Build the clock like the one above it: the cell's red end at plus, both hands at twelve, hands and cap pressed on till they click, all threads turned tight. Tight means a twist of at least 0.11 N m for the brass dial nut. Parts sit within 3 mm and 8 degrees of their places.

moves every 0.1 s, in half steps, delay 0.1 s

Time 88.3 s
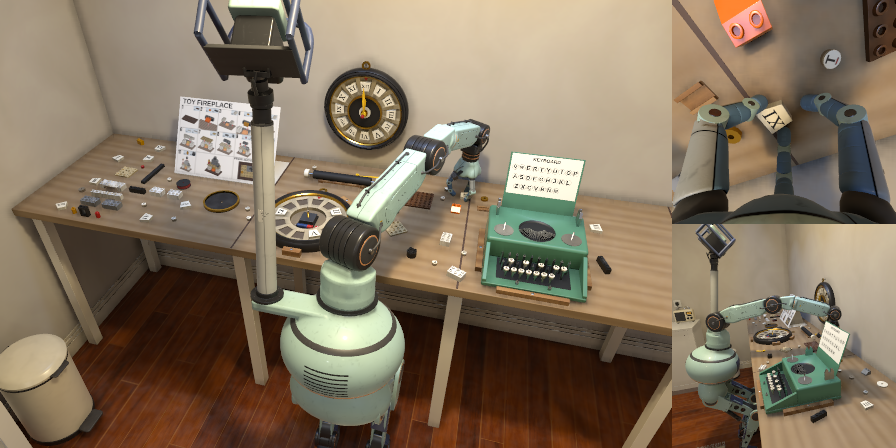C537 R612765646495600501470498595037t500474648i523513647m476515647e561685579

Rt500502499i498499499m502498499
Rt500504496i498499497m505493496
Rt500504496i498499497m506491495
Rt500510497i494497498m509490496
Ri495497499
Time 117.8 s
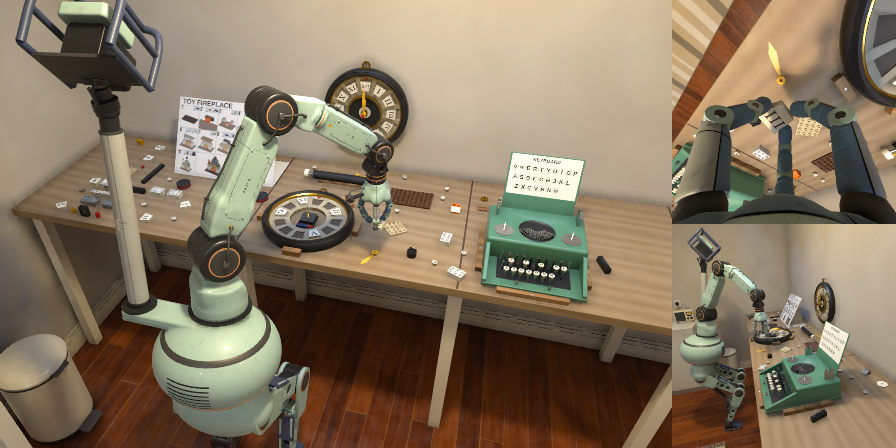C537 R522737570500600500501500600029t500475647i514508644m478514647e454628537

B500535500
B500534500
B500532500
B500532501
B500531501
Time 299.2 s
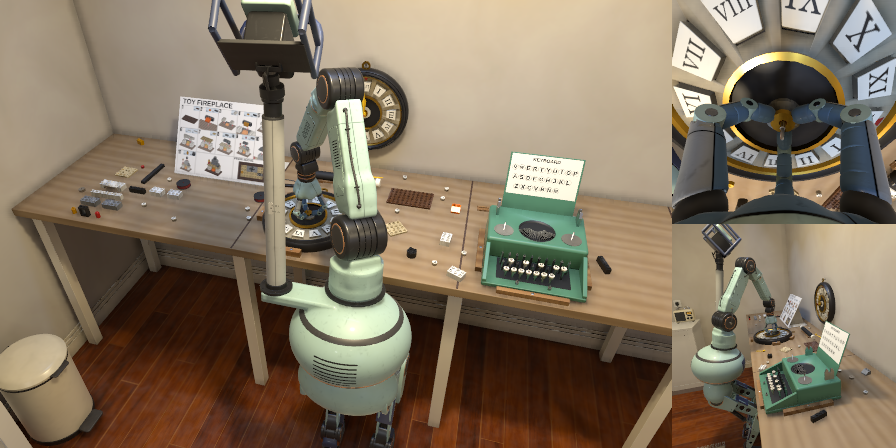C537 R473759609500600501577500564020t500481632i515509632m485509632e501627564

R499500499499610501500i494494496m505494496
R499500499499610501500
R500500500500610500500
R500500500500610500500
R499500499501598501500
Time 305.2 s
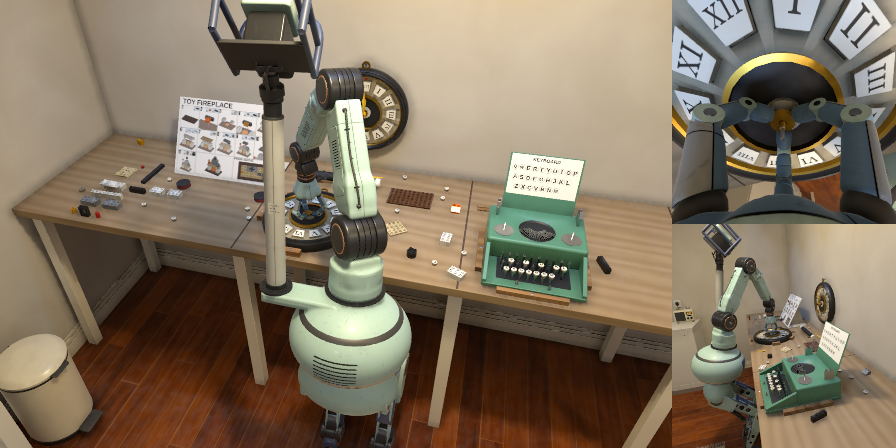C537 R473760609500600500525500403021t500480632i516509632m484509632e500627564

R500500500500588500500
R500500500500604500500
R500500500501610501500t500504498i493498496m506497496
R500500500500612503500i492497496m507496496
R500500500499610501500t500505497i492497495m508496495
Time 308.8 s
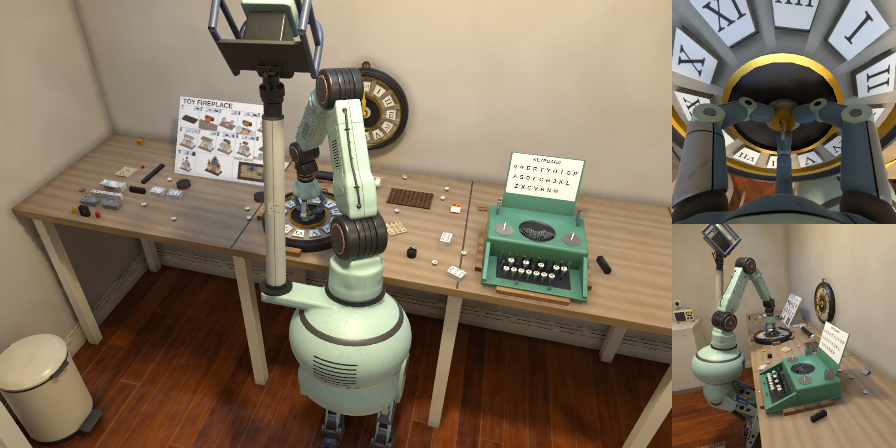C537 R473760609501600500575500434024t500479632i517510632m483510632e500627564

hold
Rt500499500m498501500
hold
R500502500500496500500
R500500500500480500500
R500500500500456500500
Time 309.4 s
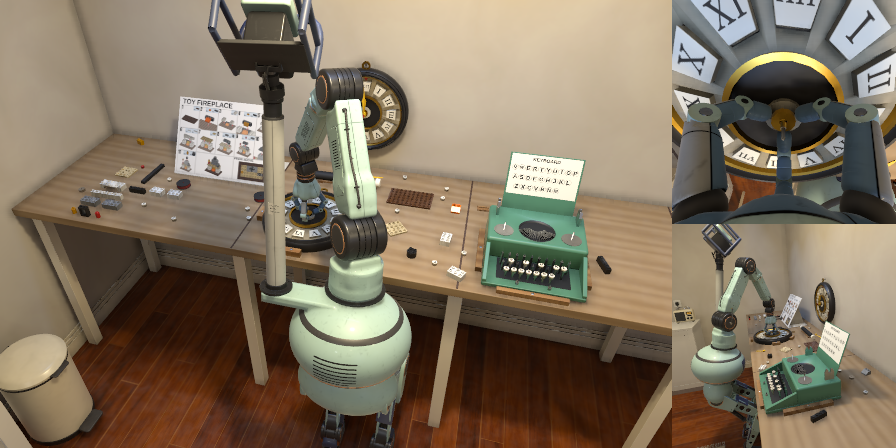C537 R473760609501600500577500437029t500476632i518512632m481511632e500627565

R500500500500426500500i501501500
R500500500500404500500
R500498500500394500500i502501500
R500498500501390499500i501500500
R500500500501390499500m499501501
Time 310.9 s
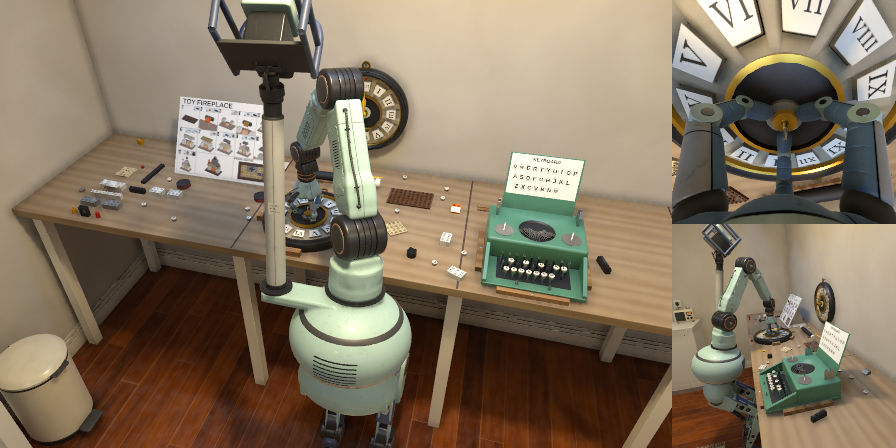C537 R473759609500600500453500589031t500476633i520512632m480512633e501627564

R500500500500390500500
R500500500501390499500
R500500500501394499500
R500502500501414499500
R500502500500440500500t500505500i495497500m504497500
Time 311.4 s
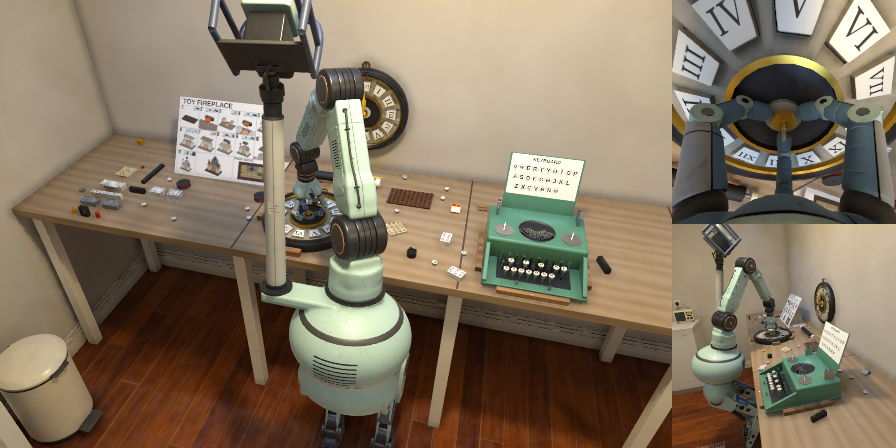C537 R473759609500600500400500500031t500476633i521512633m480512633e500627564

R500502500499468499500
Ri499499499
Rt500499499i498498498m501500499
Rt500502498i493496495m505497497
Rt500506496i488493493m510495494
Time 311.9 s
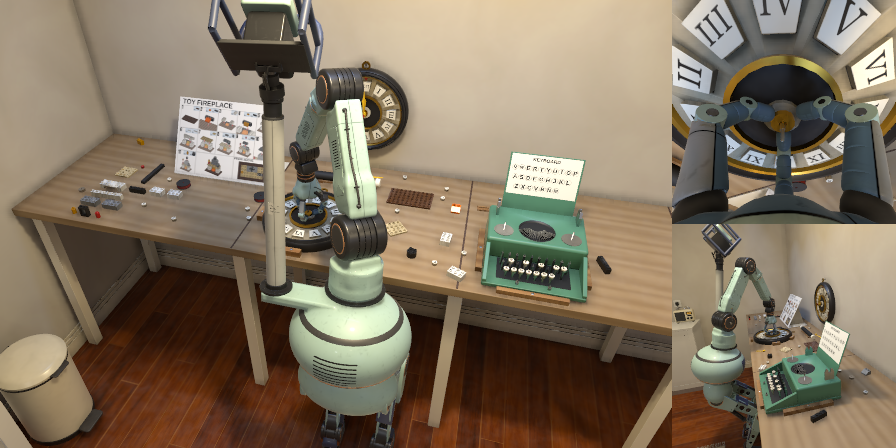C537 R473760609500600500402500480027t500480633i520512634m482510633e500627565

R500500500500504500500t500507496i487493492m511494494
R500500500501524501500t500507496i486493492m511494493
R501500501501552501500m511494493
R501500501500582500500m511494493
R500500503499606501500i486496492
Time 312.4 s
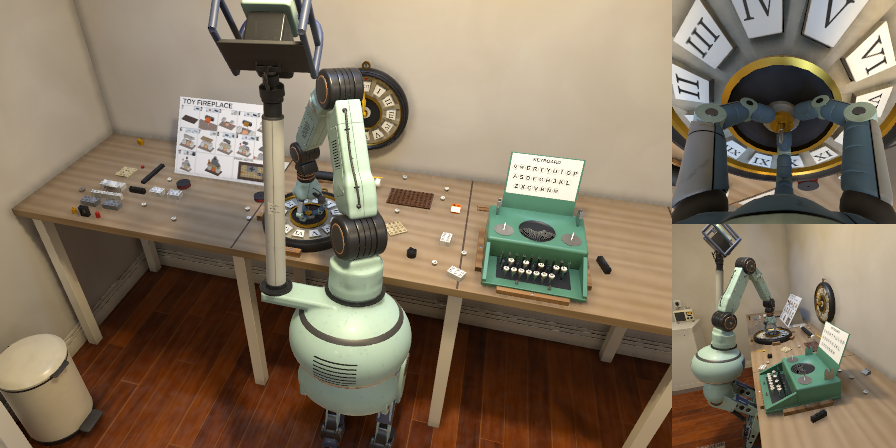C537 R473760609500600500400500507023t500481631i519509633m483511632e500628565

R501500501499614501500m510492493
R501500501500616500500
R501500499500618500500
R501500499501620501500
R504500498501618501500
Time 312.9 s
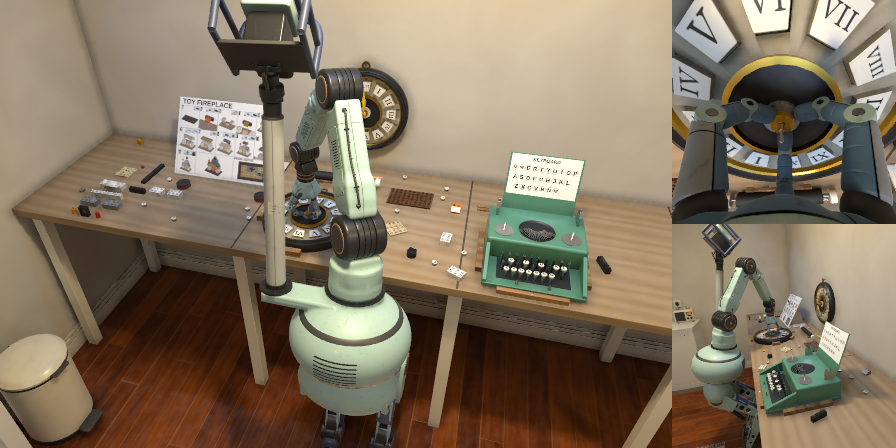C537 R473760609500600500448500585023t500481631i519510633m484511632e500628565

R503502497499616501500
R503502497499618501500
R503500497499620501500
R503500497499618501500i485497491m508490494
R503500497499618501500i483500491
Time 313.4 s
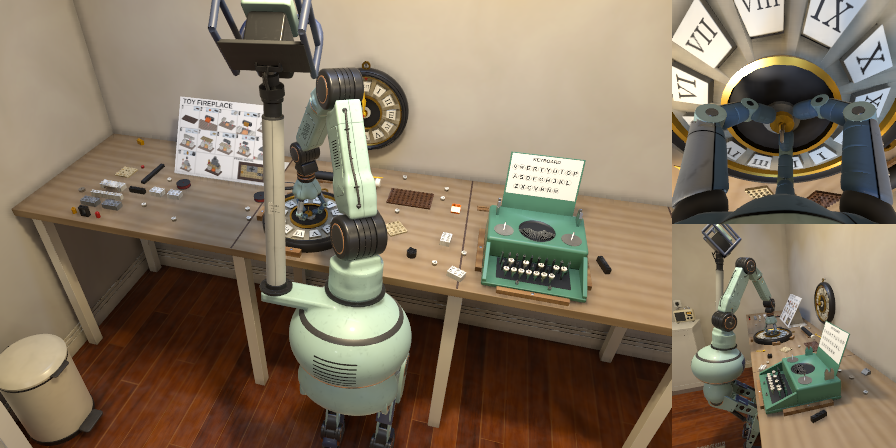C537 R473760610499600501553500585024t500482631i521507633m485512631e501627565

R501500496500620500500i481503491m507487493
R501502496499618499500
R500502494499618501500i488500494m505485494
R498504493499614501500
R497504492499596501500t500507498m503482495
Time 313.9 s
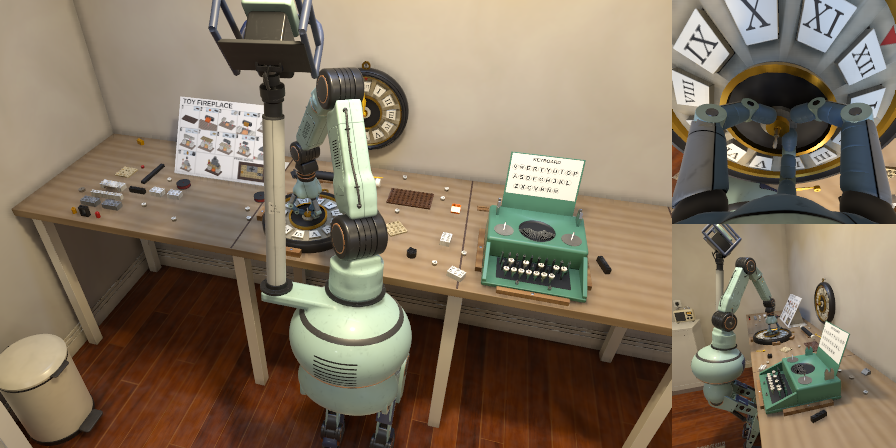C537 R473759610500600501599501483018t500482630i513510630m489514629e501627564

R495506493499572499500t500507498i492497497m500482496
R495506493499540499500
Ri491494495m503489496
R494506492499504499500
Rt500507498i491494495m503489496
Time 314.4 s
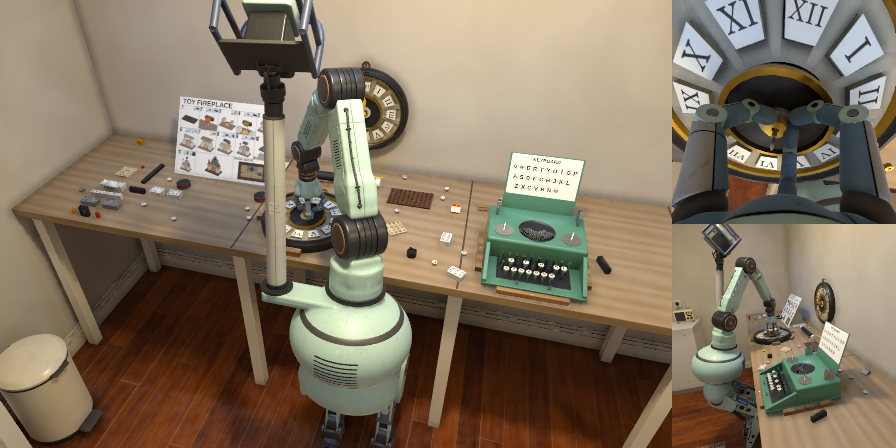C537 R474759610500600501583501444014t500483630i513508630m493513629e501627564

hold
hold
hold
Rt500505498i492495495m499497500
Rt500502499i497498498m499498500
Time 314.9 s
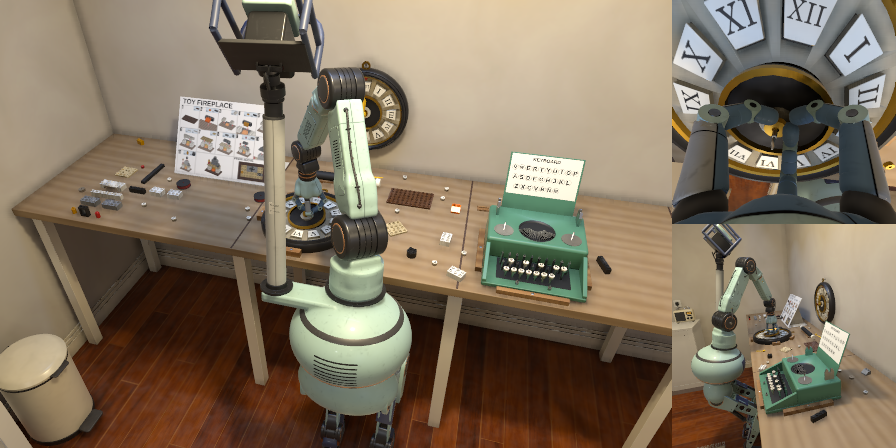C537 R474759610500600500582500443011t500484630i513508631m498509625e501627564

Rt500499500i501500500m499501501
Rt500496500i502501500m497501501
Rt500494501i504503500m494502502
Rt500492502i506504500m485505505
Rt500492502i505504500m478502508
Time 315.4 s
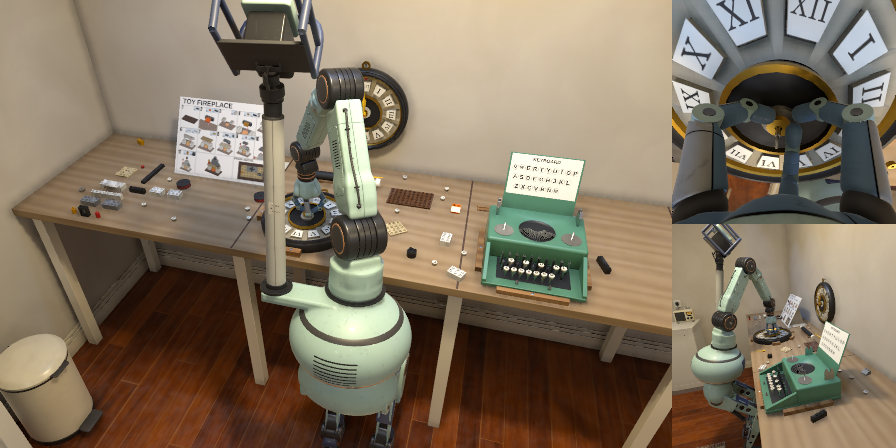C537 R473760609500600500582500443021t500479631i518510632m498514624e500627564

Rt500493503m476502510
Rt500499501i501501501m481499507
Rt500501501m495498503
Rt500496502i497498499m503497500
Rt500504497i490494495m512493495
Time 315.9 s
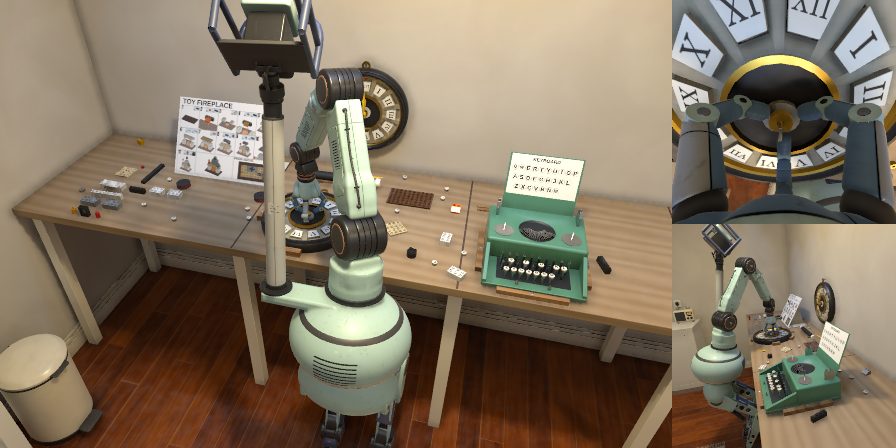C537 R473760609500600500582500443035t500475632i521512632m477513632e500627564

R499502501500498500500t500507495i486492492m516491492
R500502500500480500500i489493493m512493493
R500498500501454499500t500499503i507504504m495503504
R500496500501424499500i509505504m493505504
R499496501500400500500i510506505m493506504
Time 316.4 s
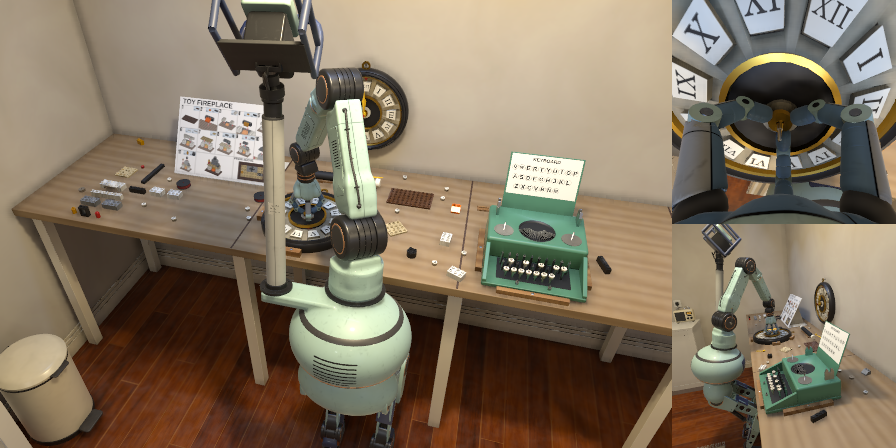C537 R473760609501600501593500463024t500477631i516509630m483509631e500627564

R500500500500388500500t500499502i505502502m496503502
R500500500500388500500t500499500i500500501m499501500
R500502500500406497500t500500499i498499499
R501504501501432499500t500507499i495497499m504498500
R500504500500462500500t500506500i495497500m504497500
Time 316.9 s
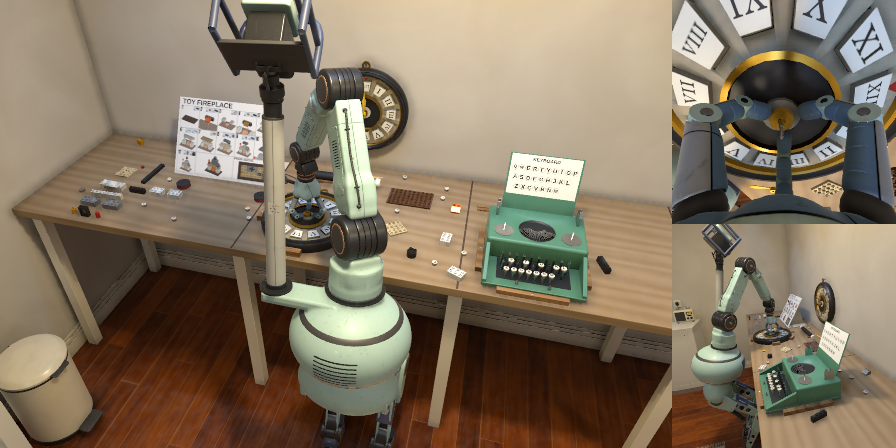C537 R473760609500600501582499557031t500477632i521512633m479512632e500627564

Rt500499500i495497500m504498500
Ri495498500m504498500
R503502500500500500500i495497500m504498500
Ri499500500m504498500
Rt500504499i496498497m504498498
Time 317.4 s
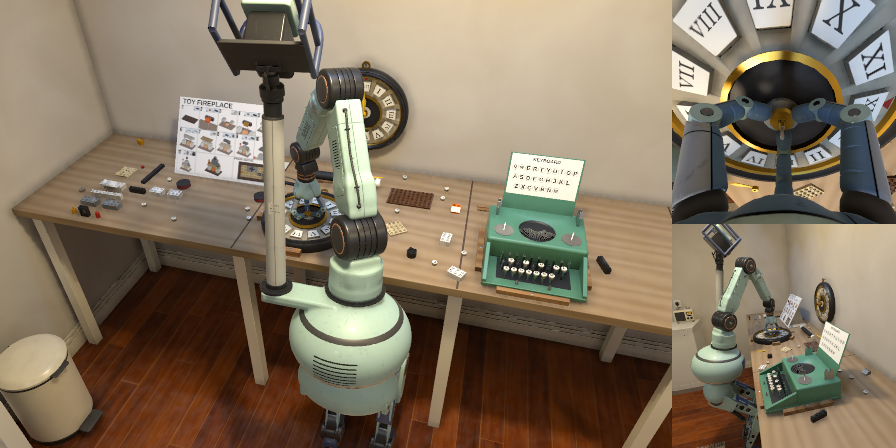C537 R473760609500600501578500562024t500476632i516508633m484509633e501627564

Rt500508496i491495493m508495494
Rt500512494i486492489m513493490
Rt500510495m512493491
R500500500500504500500i488493491
R500500500500522500500i488493492m510493493
R500500500500548500500m509493493
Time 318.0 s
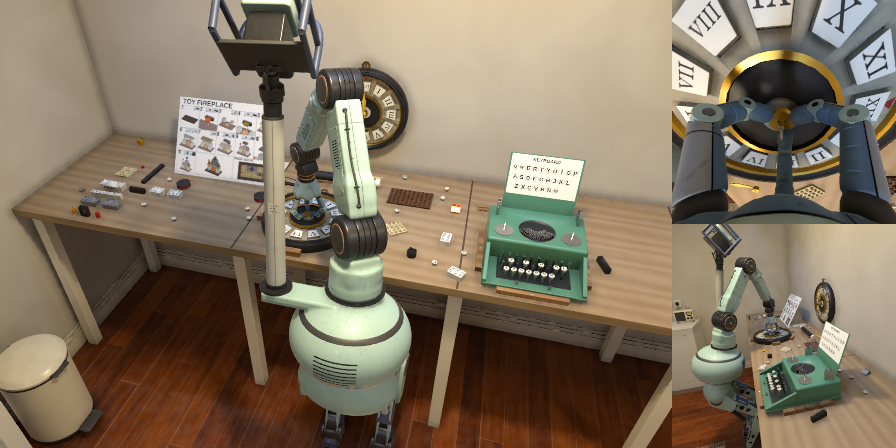C537 R473760609500600500580500559019t500479631i514508631m487509631e500627564

R500500500500578500500
R500500500500604500500
R499502501500614500500
R500502503501614501500t500509495i486495491m507490493
R501502501500596503500
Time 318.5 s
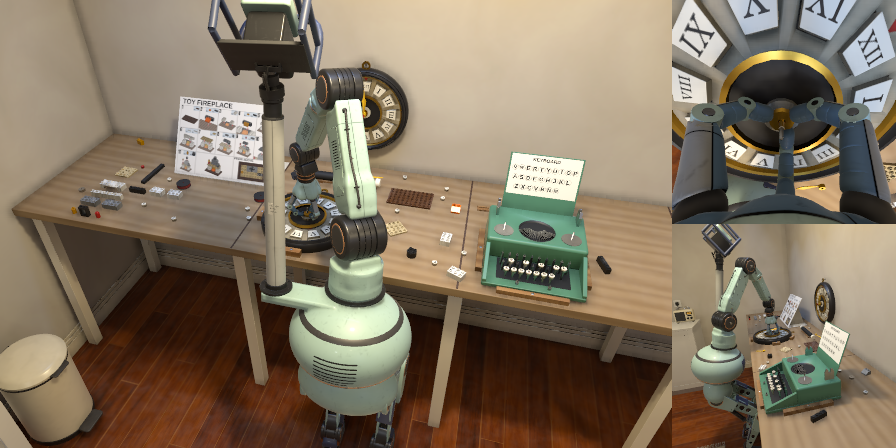C537 R473760609501600500600500491020t500479632i515506631m488512631e500627565

R499500499499570501500i488499493m506485493
R499500499500542500500i488502494
hold
Ri486504494m506483492
Rt500509495i489500495m506483492
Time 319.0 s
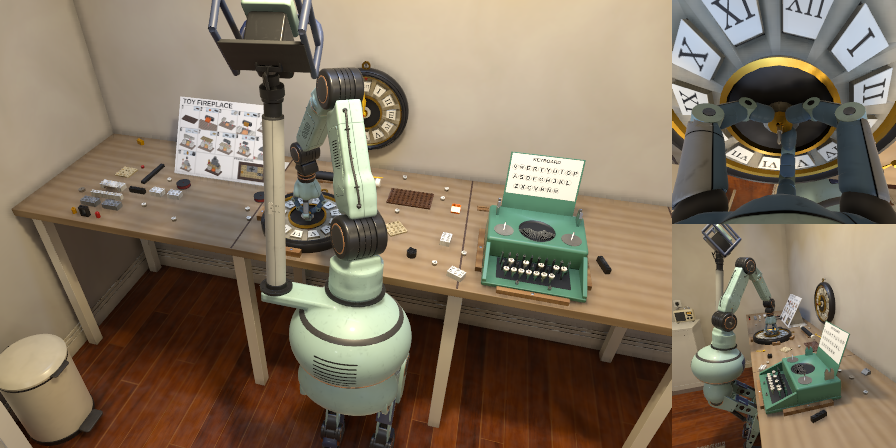C537 R473760609500600501580500440018t500479631i511507630m488513631e501627564

Rt500507496i493498496m506487494
Rt500503498i498498498m503495498
Rt500499500i502499500m500501500
Rt500498500i503500500m498502500
Rt500496500i503501500m496502500
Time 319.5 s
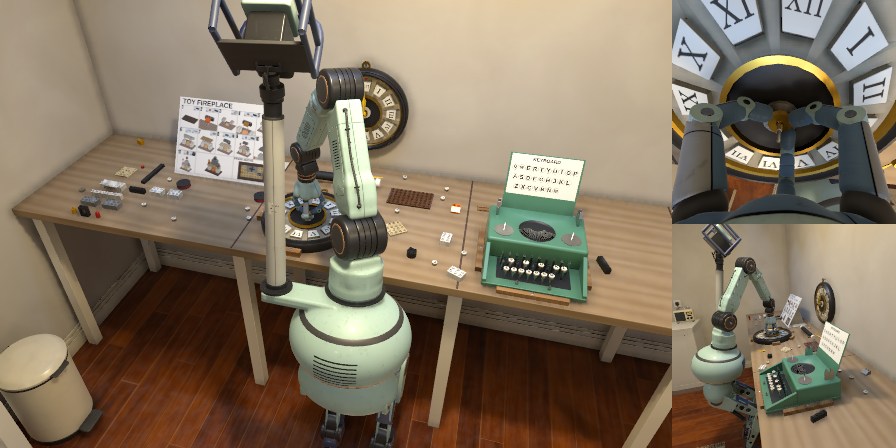C537 R473760609500600501580500440020t500478632i512508631m488513631e501627564

hold
hold
hold
R500500500500498500500
R500500500500478500500
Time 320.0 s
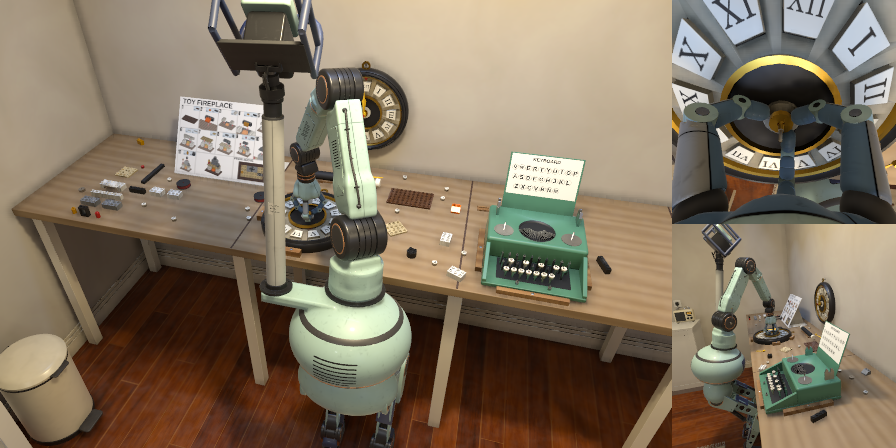C537 R473760609500600501580500440027t500474632i514509631m484515631e500627564

R500498500499452499500
R500498500500420497500
R500498500501396499500t500502500
R500498500500386500500
R500500500500386500500
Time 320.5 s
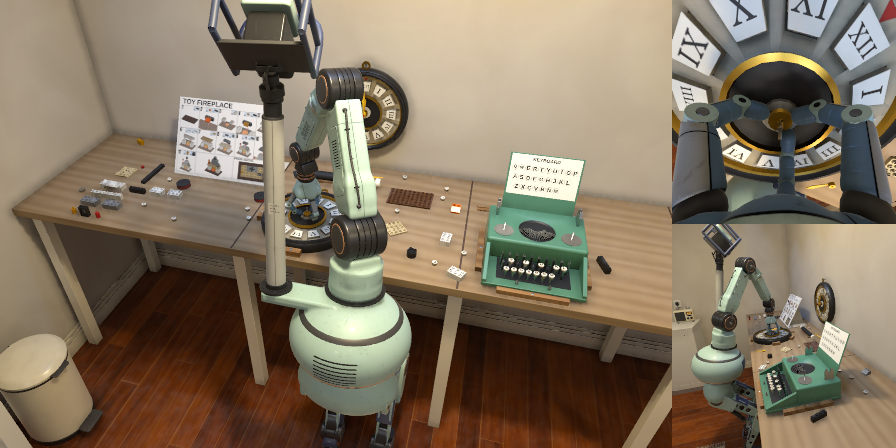C537 R473759609500600501599500513026t500475632i515509631m484515631e501627564

R500502500500404500500
R500504500501428499500t500505501i498498502m500494502
R500502500501460499500i502500502
Rt500500501
Rm503496500
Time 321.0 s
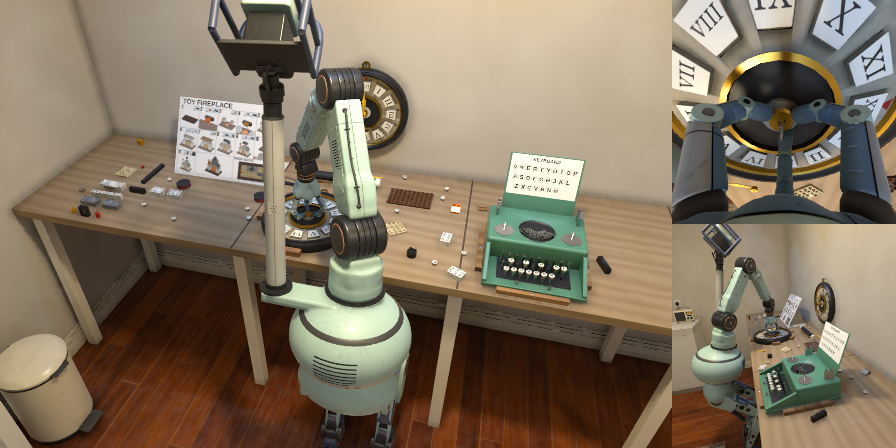C537 R473760609500600501577499563023t500478633i516510633m484511633e500627564

Rt500502499i496497498m502498499
Rt500508496i491494494m507495495
Rt500512494i486492491m511493492
Rt500512494i486492490m512492491
R500502500500502500500
R501502499499522501500
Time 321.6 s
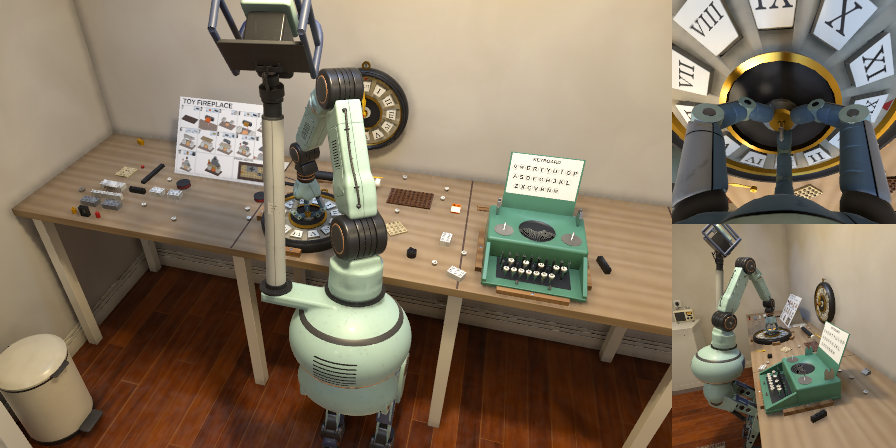C537 R473760609500600501578499563020t500479632i514508632m485509632e500627564

R501500499499548501500t500510495
R501500499500578500500
R500500500500602500500
R500502500500614500500t500507496i492495495m505492495
R500502500500612500500t500508496i491495494m504490495
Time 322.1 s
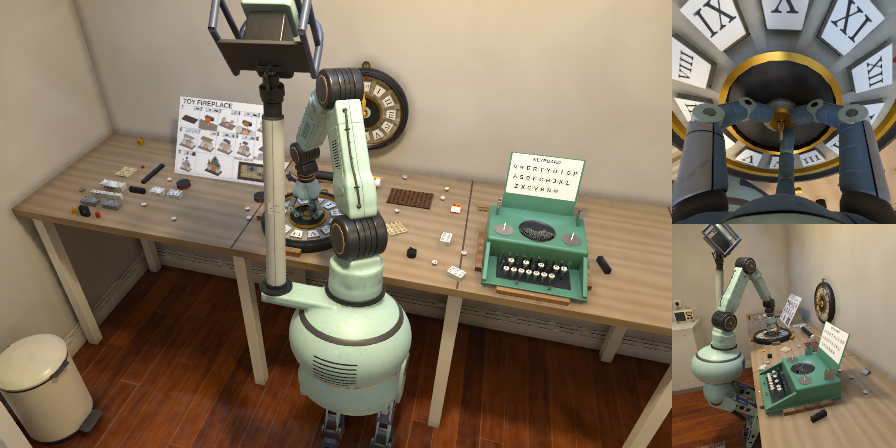C537 R473760609500600500600500503019t500479632i514506631m490512631e500627565

R501502499500596500500t500509495i489497494m504487494
R499502499500572500500t500510495i489499494m505484492
R499502499500540500500i490501495m503482492
R499502499500516500500t500509496m502480493
Rt500509497i492501497m503480493
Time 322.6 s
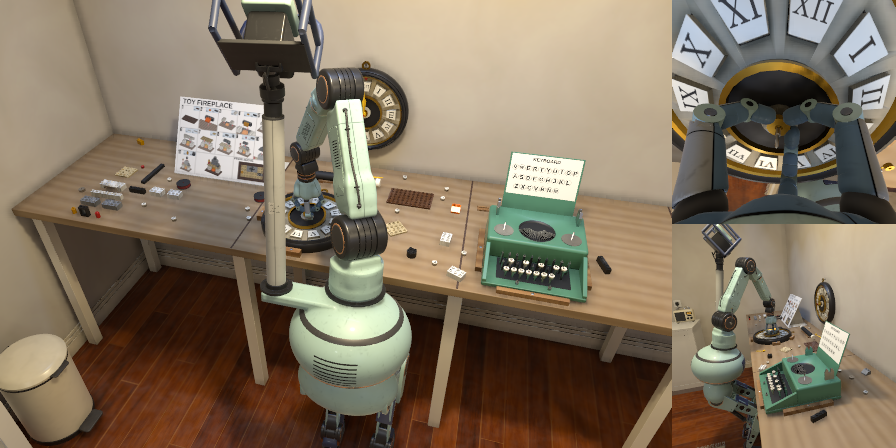C537 R474760610500600500582500442013t500482630i509503628m492514629e501627564

R496504496
Rt500508497i495500498m503484495
Rt500503499i498500499m501494498
Rt500499500i501500500m499501500
Rt500497500i503501500m497501500
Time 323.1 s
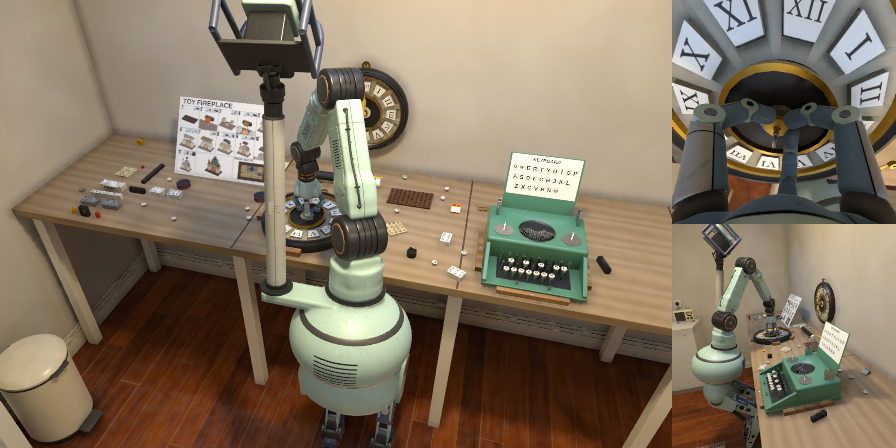C537 R473759610500600501581500441013t500481630i508504629m493514629e501627564

Rt500495500i505502500m495501500
hold
Rt500497500m495500500
Rt500498500
Rt500501500
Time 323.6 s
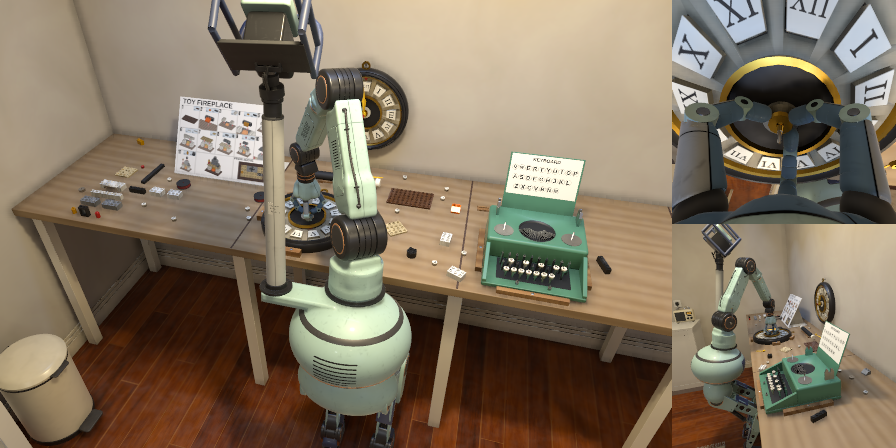C537 R473760609500600500581500442024t500476630i514507629m488516629e500628565

Rt500502500
R500500500500498500500i499500499m501500500
R500498500500478500500
R500496500500454500500i499500498
R500496500500424500500
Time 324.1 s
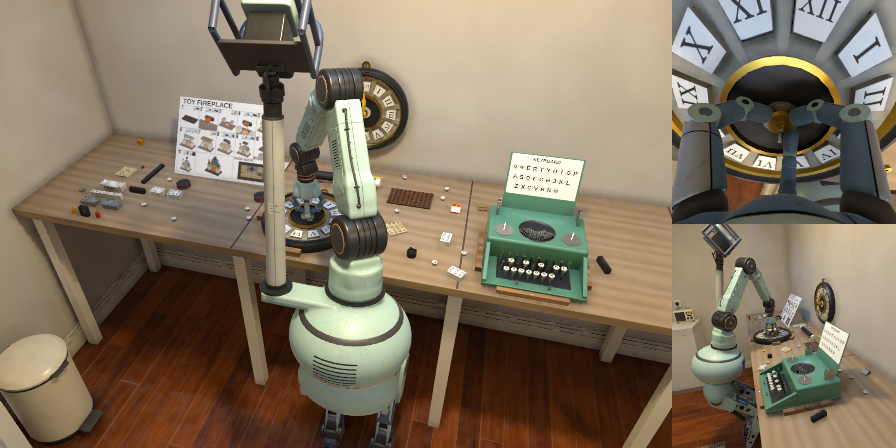C537 R473760609500600500590500456023t500478630i514507629m487517629e500627564

R500498500501398499500t500501500
R500500500501386499500i499499499
R500500500500384497500i499499500
R500502500499406499500
R499504499500432500500t500500502i505502504m497492503
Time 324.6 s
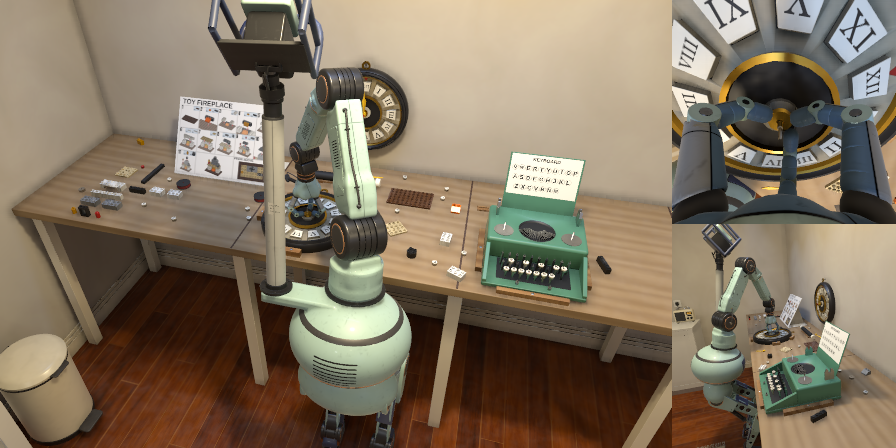C537 R473759609500600500587500549023t500478630i514508628m488517629e500627564

R501504499500462500500
R501502499500486500500m498493503
Rt500503500i499499501m500498500
Rt500507497i493496496m506497495
Rt500511494i488493492m511494491
